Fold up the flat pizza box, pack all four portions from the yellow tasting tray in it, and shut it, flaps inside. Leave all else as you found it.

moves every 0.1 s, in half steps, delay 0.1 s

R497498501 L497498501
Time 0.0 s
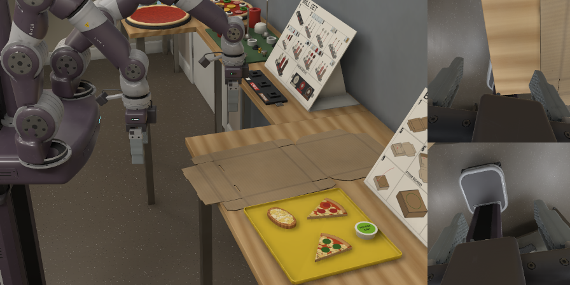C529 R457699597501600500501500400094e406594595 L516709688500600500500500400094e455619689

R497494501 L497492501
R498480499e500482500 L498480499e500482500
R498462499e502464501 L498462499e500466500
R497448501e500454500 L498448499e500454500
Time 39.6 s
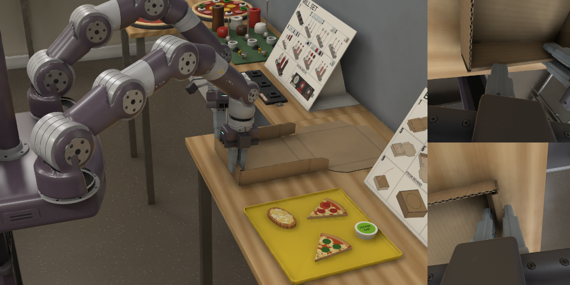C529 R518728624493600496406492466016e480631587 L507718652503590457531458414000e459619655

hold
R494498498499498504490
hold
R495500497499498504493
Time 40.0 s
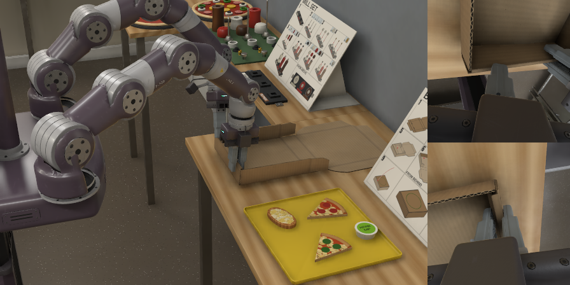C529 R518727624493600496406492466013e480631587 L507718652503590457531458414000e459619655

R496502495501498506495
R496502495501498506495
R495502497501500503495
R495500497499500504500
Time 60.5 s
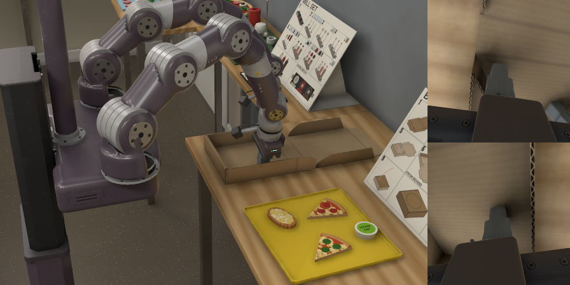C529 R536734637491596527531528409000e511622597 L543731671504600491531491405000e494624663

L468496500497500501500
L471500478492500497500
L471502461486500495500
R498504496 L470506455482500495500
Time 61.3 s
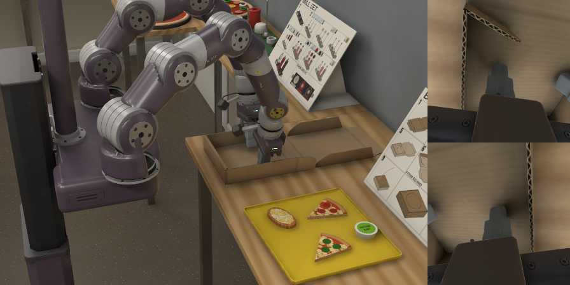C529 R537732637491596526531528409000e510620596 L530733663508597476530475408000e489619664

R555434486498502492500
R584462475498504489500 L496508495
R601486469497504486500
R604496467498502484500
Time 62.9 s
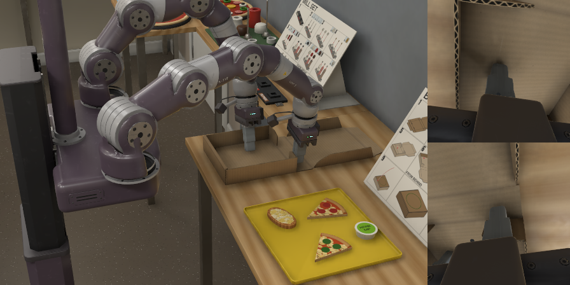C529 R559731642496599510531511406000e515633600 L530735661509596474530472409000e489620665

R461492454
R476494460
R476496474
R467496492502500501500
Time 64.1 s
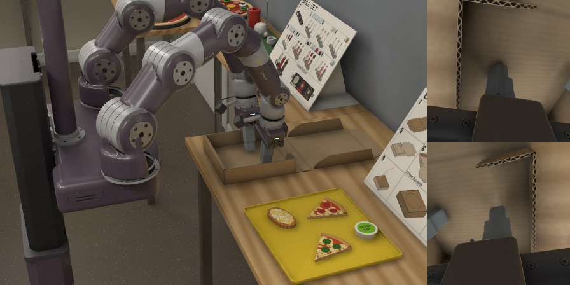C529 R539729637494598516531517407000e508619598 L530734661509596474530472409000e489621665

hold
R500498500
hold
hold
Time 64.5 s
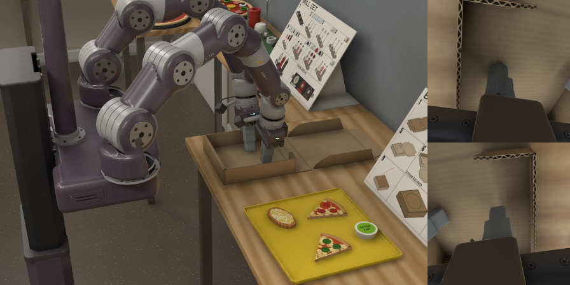C529 R539729637494598516531517407000e508619598 L530734661509596474530472409000e489621665

hold
R498478499492500497500 L497488501502500501500
R498458492485500494510 L497466501504502501500
R507438471478502493507 L497432501508502503500
R520434446477502492505 L491410506509502504500
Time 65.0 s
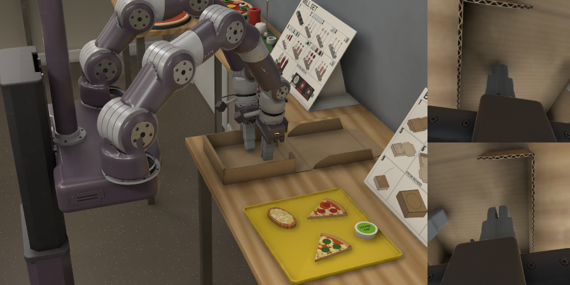C529 R539723636496599510531510406009e505614597 L529730661508597475529474408000e486615663

R544454417483502493500 L480414533512502503500
R566484395492500497510 L471432565514502505500
R579500387 L464456592514500507500
R582502386497500501510 L462472607514500507500
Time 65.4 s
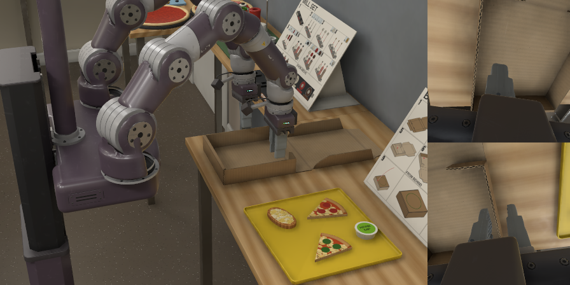C529 R548716622500600501531501405025e507611591 L526715668506598482529481406000e480606663

R580502385 L458478612515500506500
R579502387498500499510 L455480612515500506500
R577504386 L457480603514500505500
R578504384499500497510 L461482594514500505500
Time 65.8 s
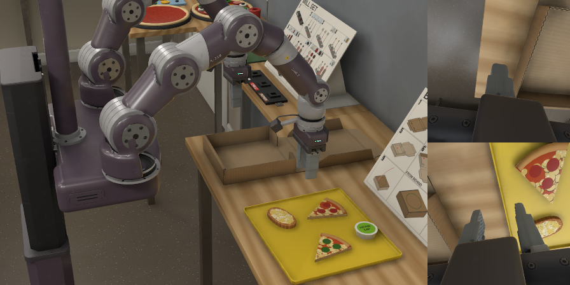C529 R565716599499600501531501405045e517613578 L518710691503600492529491405000e474603671

R578504384 L471486572511500505500
R579504387499500497508 L481490550509500504500
R574504393 L489494527
R564504406498500496503
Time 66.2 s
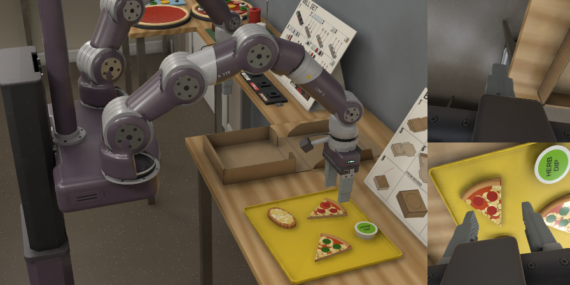C529 R581717576500600501531501405063e525620565 L512708706500600499530499404000e471603676

R548502429
R531502451
R515500474
hold
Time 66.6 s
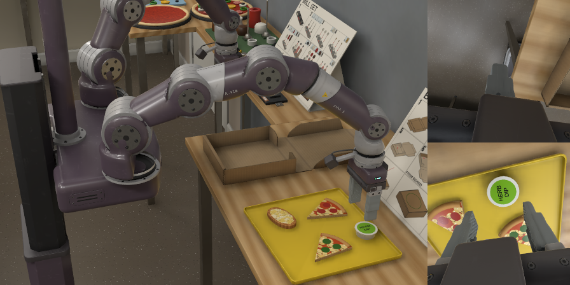C529 R592718560501600500531500405066e530628557 L512707707500600500530500404000e470603676

hold
hold
hold
hold
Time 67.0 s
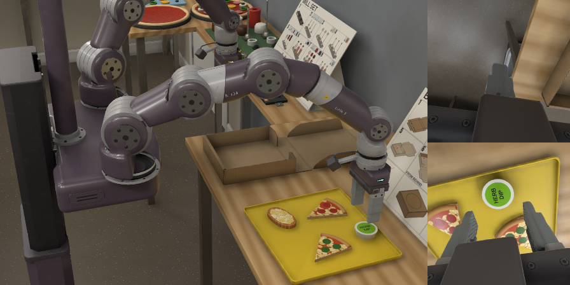C529 R593718560502600500531499405066e530628557 L512708707500600500530500404000e470603676

hold
R496498499
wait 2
R498498499
R500500500
R504514501501500498500
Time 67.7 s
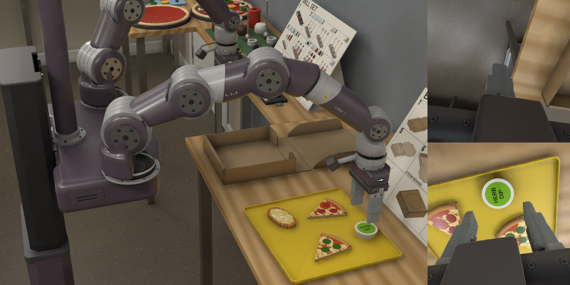C529 R592718560502600500531499405066e530628557 L512708707500600500530500404000e470603676

R511532502501500496500
R514548505501500496500
R515556506502500494500
R509552504
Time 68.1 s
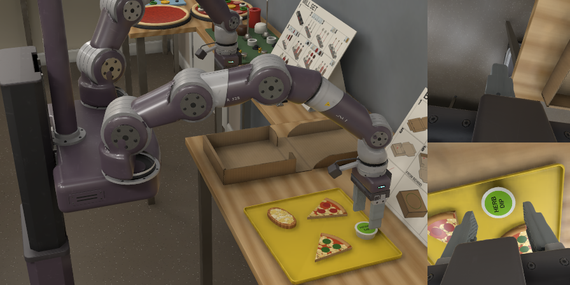C529 R595726560504600500531499405066e533636557 L512708707500600500530500404000e470603676

R502538501
R497520501
hold
hold
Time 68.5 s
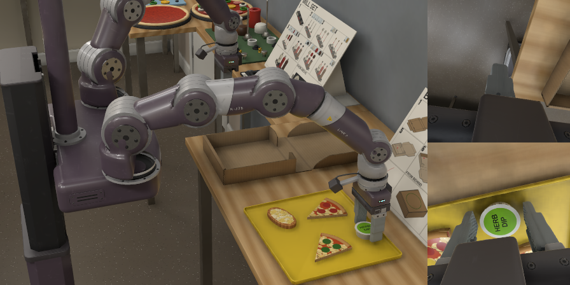C529 R596733561505600501531499405066e534639557 L512708707500600500530500404000e470603676

R498496499500500500497
hold
R498498499500500500497
hold
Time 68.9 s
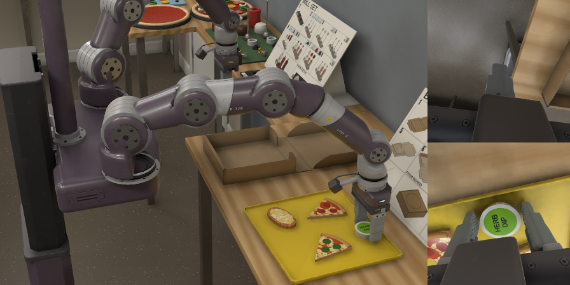C529 R596733561505600501531499405063e534639557 L512708707500600500530500404000e470603676

R498498499498500499497
hold
R497498501500500500497
hold
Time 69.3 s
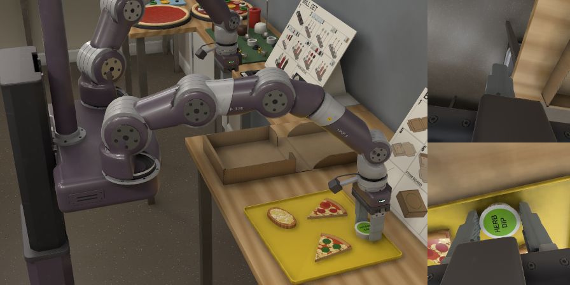C529 R596733561505600500531498405057e534639557 L512708707500600500530500404000e470603676

R496498499500500500497
hold
R498496499
R498484499500500500496
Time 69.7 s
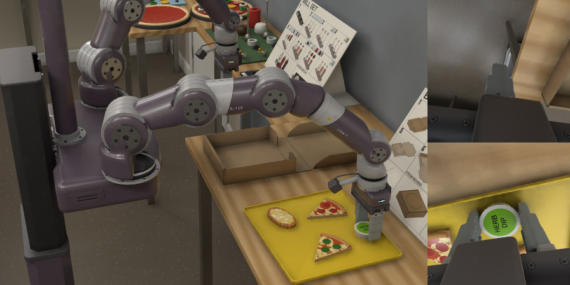C529 R596733561505600500531499405053e534639557 L512708707500600500530500404000e470603676

R498472499501500498509
R497466501
R497468501
R498480499
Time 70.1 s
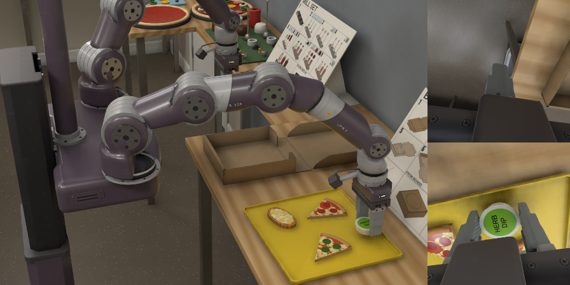C529 R596729561506600501531499405053e533636557 L512708707500600500530500404000e470603676

R498492499
hold
hold
R491482510501502503500
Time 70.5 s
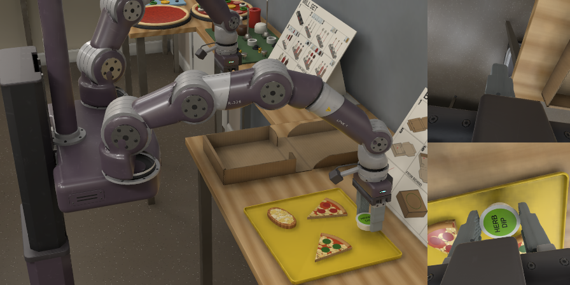C529 R596726561506600501531499405053e532635557 L512708707500600500530500404000e470603677

R480464525499504504500
R465454551499510504500
R451456576499518504500
R439470597499530504500
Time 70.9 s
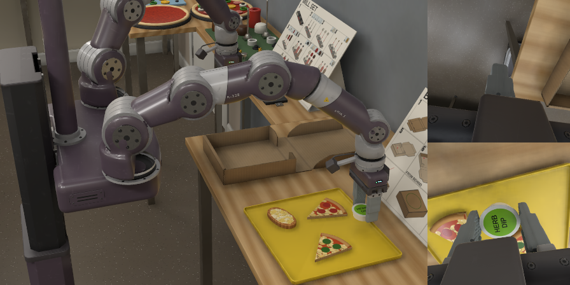C529 R592720568504600500526499403053e529626563 L512708707500600500530500404000e470603676

R434486608501540506500
R431494613502544504500
R430496614501544503500
R430496614501544503500
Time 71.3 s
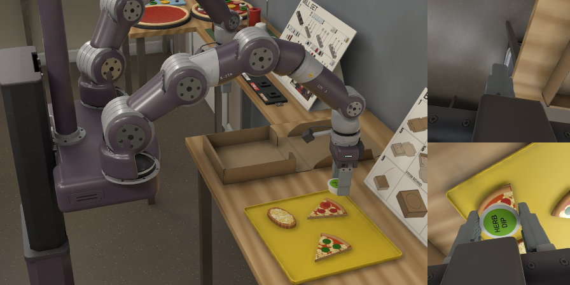C529 R580717588502600500502500400053e524621572 L512708708500600500530500404000e471603677

R430498614501544503500
R432498616502544501500
R432498616502544501500
R433498614504544501500
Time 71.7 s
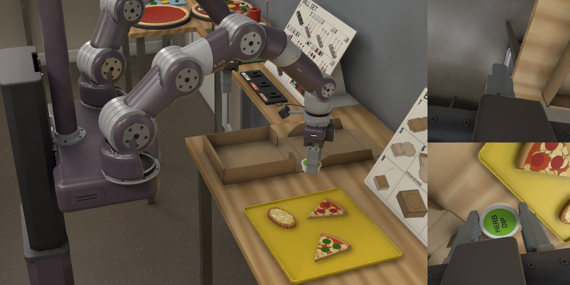C529 R566717612500600499470499404053e517618586 L512708708500600500530500404000e471603676

R433498614504544501500
R431498613503544499500
R433498614503544499500
R432498616503544499500
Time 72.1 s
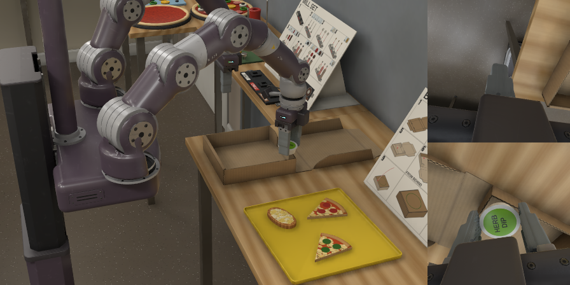C529 R551717638500600500439500421053e507621601 L512708708500600500530500404000e471603676

R433502614503544499500
R440516599503538499500
R451534580503532499500
R471556546503518499500
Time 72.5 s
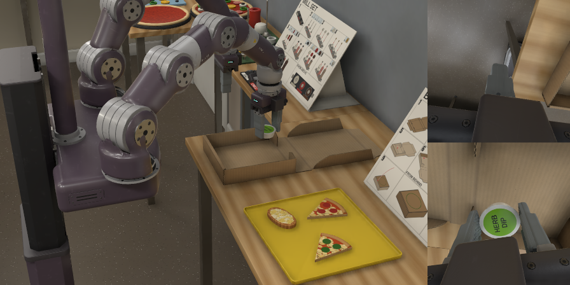C529 R539718659501600501421501439053e501626611 L512708708500600500530500404000e471603676

R489568517
R498564499503502499500
R499546497503502499510
R498522496
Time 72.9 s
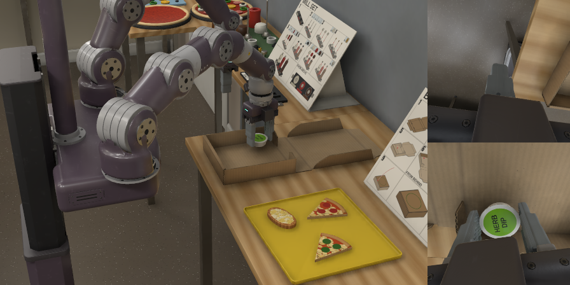C529 R536731665501600501416501446053e501638616 L512708708500600500530500404000e471603676

hold
R499500497
R499500497
hold
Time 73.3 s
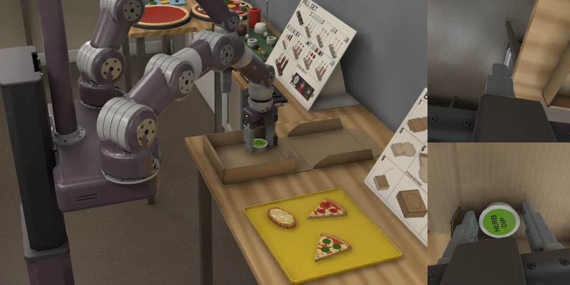C529 R536733665501600502416502447063e501639616 L512708708500600500530500404000e471603676

hold
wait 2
R499498494
hold
hold
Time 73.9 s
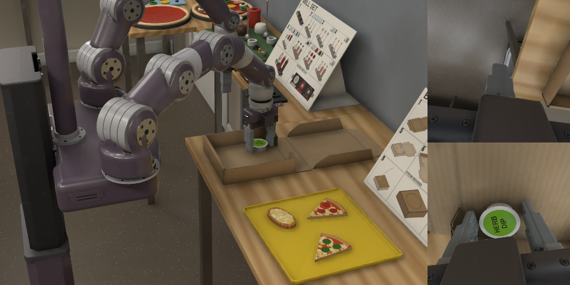C529 R536733665501600502416502447063e501639616 L512708708500600500530500404000e471603676

hold
R498476496
R498452496500498500500
R498422492
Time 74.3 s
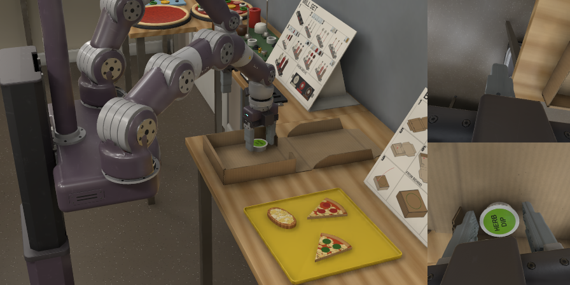C529 R536731665501600502416502446063e501638615 L512708708500600500530500404000e471603676

R500410478
R505430436497500501500
R508466392
R510490367499498502500
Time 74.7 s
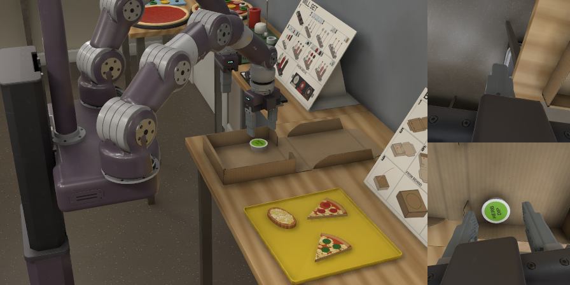C529 R537716653501600501416502446063e500620607 L512708708500600500530500404000e471603676

R509498361499498502500
R510500360e518448437 Le502504501
R509500361496500502500
R509502361
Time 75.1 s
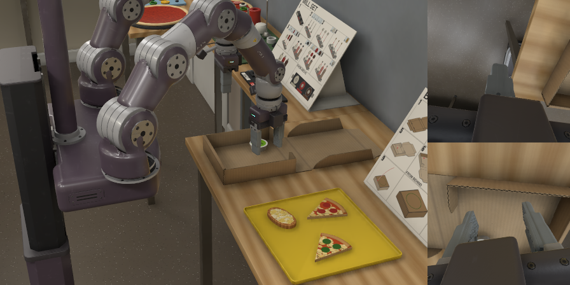C529 R539716625500600501417501445063e503608593 L512708708500600500530500404000e470603676

R509504361
R509504361497498501500
R510504364
R510504374
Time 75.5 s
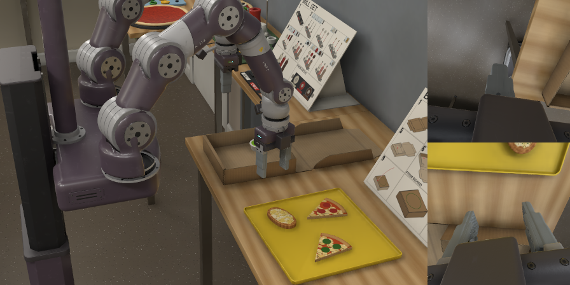C529 R541717600500600501417500444063e505604582 L512708708500600500530500404000e470603677

R507502389
R506502417
R505502443
R501500469
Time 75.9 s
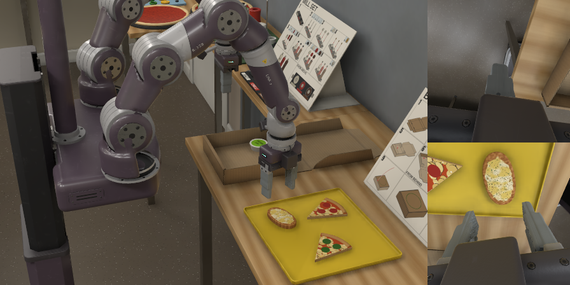C529 R543718579500600501417500444063e508602568 L512708707500600500530500404000e470603676

hold
hold
hold
hold
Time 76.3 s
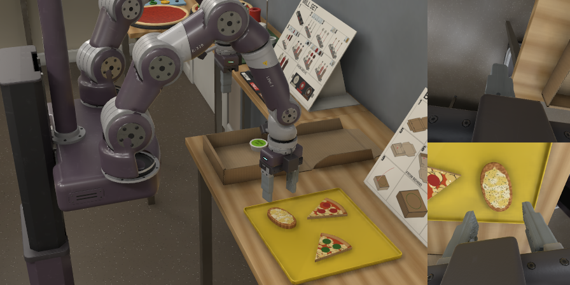C529 R543718578500600500417500444063e508601568 L512708708500600500530500404000e470603676

R503518492500498500500
R509536487500496500500
R510554485
R510560485501496498500
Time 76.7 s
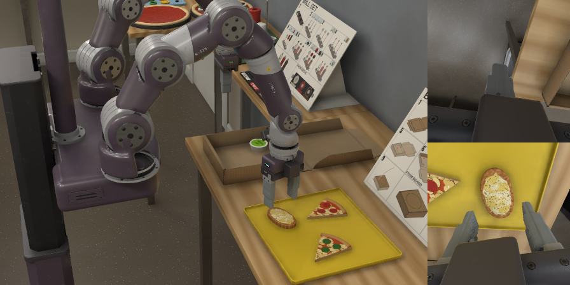C529 R545723576500600500418499443063e511604568 L512708708500600500530500404000e470603676

R505556489
R499540494
R497520498
hold
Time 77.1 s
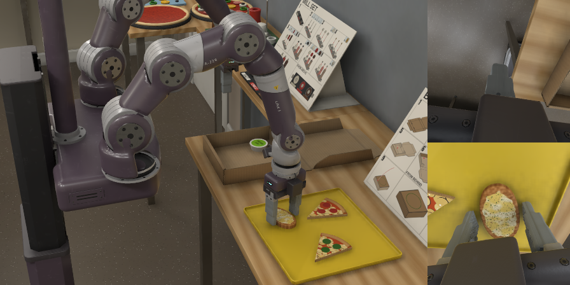C529 R546734575500600500419500442063e517613568 L512708707500600500530500404000e470603676

R498500499
R498500499500500500497
R498500499500500500496
R498498499
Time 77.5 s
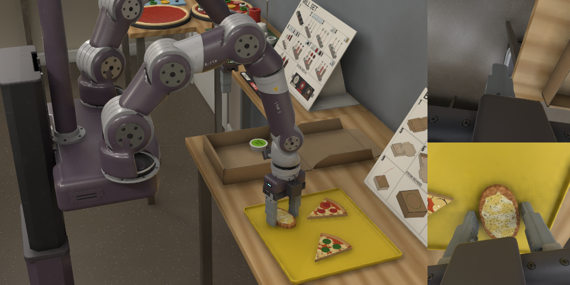C529 R546734575500600500419500442059e517613568 L512708708500600500530500404000e470603676

R498498499500500500497
hold
R498498499500500500497
hold
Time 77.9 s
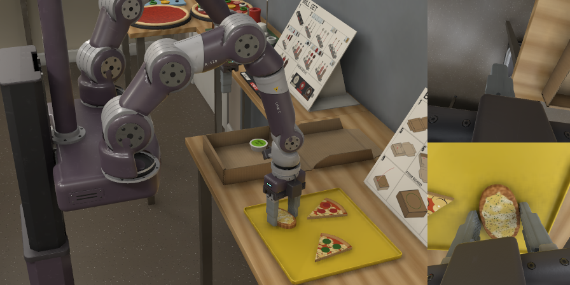C529 R546734575500600500419500442053e517613568 L512708708500600500530500404000e470603676

R498498499500500500497
hold
hold
R498496499
R498484499
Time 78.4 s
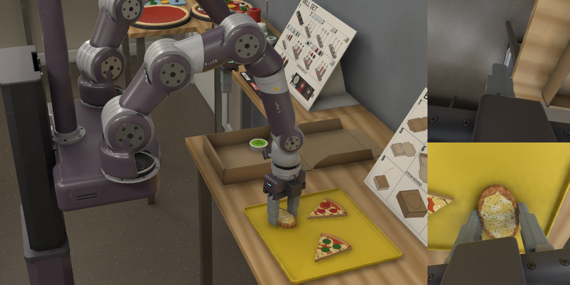C529 R546734575500600500419500442051e517613568 L512708708500600500530500404000e470603676

R498470499
R498464499
R498468499
R498480499
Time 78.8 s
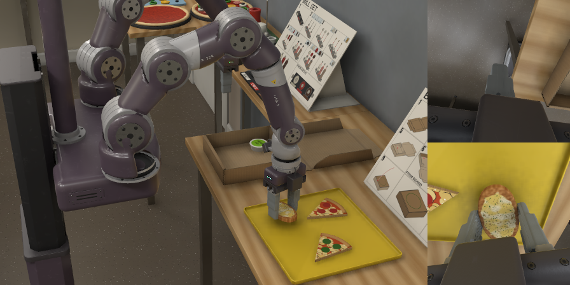C529 R546728575500600500419500442051e515610567 L512708708500600500530500404000e470603676

hold
hold
hold
hold
